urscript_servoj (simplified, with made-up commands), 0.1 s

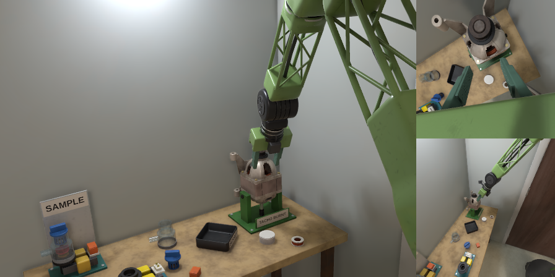R joints 15 37 107 0 8 0, 897 -229 1001, 44 -12 -89, -26 -96 0, 58. Torso joints 665. Camera -121 475 1513, 84 -43 -32, -47 -88 -7
servoj([0.2672, 0.6525, 1.8762, 0.0063, 0.1447, -0.0053])
rq_move(113)
set_torso([0.665])

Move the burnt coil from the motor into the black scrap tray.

servoj([0.2745, 0.6629, 1.7664, 0.0071, 0.2535, -0.0060])
